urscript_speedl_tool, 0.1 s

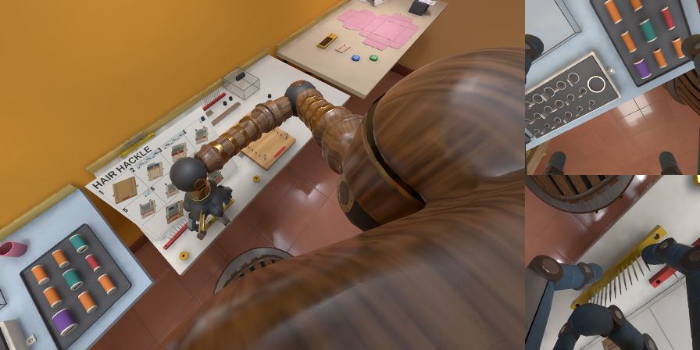R -171 689 225, 0 100 0, -76 0 65, 0, tips 0 -30 178, 59 0 181, 0 -26 114, -58 0 181. L -724 430 -99, 0 100 0, 44 0 90, 195, tips 0 110 179, 110 0 179, 0 -110 179, -110 0 179. Base. Camera 766, 0 88 48, 100 0 0

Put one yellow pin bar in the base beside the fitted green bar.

speedl(in_tool([0.003, 0.000, -0.067, 0.00, 0.00, 0.00]), a=5) # right
rq_move(255) # right
set_thumb([0.000, 0.000, 0.000]) # right
set_index([0.000, 0.000, 0.000]) # right
set_middle([0.000, 0.000, 0.000]) # right
set_ring([0.000, 0.000, 0.000]) # right
speedl(in_tool([0.000, 0.000, 0.000, 0.00, 0.00, 0.00]), a=5) # left
rq_move(0) # left
set_thumb([0.000, 0.000, 0.000]) # left
set_index([0.000, 0.000, 0.000]) # left
set_middle([0.000, 0.000, 0.000]) # left
set_ring([0.000, 0.000, 0.000]) # left
set_base([0.000, 0.000, 0.00])
